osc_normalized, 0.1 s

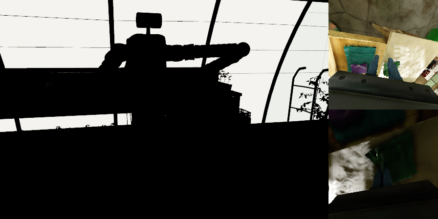R 771 52 833, 1 6 -100, 7 100 6, 3. L 597 291 972, 34 -11 -93, 94 0 34, 26. Base. Camera 2050 -315 1282, -95 22 -23, 22 97 1

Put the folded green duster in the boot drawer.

[-0.001, 0.009, 0.039, -0.011, 0.000, 0.000, 1.00, -0.003, 0.000, 0.002, 0.000, 0.000, 0.000, 0.53, 0.000, 0.000, 0.000]
